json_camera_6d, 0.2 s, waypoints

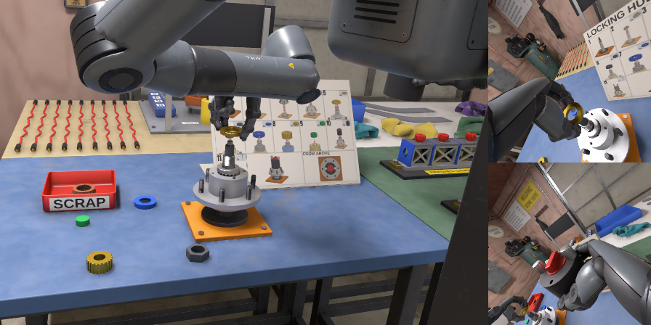R 364 -196 1031, -97 22 -8, -16 -37 92, 77, tips 10 1 123, 28 93 125, 6 95 125, -17 96 121. L -23 -72 968, -18 88 43, 75 41 -52, 44, tips 16 -17 123, 26 -77 125, 6 -76 125, -14 -43 56. Base. Camera 505, 8 -93 -36
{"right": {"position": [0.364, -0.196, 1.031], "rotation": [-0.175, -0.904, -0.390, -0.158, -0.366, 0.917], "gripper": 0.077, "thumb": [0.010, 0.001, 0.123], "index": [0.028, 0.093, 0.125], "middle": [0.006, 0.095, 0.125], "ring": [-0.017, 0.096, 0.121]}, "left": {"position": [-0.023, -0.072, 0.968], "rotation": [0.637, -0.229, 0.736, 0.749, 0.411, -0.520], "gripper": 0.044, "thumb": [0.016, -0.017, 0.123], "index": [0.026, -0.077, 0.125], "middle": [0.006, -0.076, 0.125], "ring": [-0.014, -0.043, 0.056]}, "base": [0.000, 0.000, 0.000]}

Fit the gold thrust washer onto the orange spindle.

{"right": {"position": [0.364, -0.198, 1.028], "rotation": [-0.176, -0.903, -0.392, -0.158, -0.367, 0.917], "gripper": 0.062, "thumb": [0.018, 0.043, 0.119], "index": [0.027, 0.069, 0.124], "middle": [0.005, 0.082, 0.124], "ring": [-0.016, 0.091, 0.121]}, "left": {"position": [-0.023, -0.066, 0.968], "rotation": [0.638, -0.232, 0.734, 0.748, 0.412, -0.520], "gripper": 0.029, "thumb": [0.018, -0.029, 0.122], "index": [0.025, -0.070, 0.123], "middle": [0.006, -0.071, 0.123], "ring": [-0.013, -0.043, 0.056]}, "base": [0.000, 0.000, 0.000]}
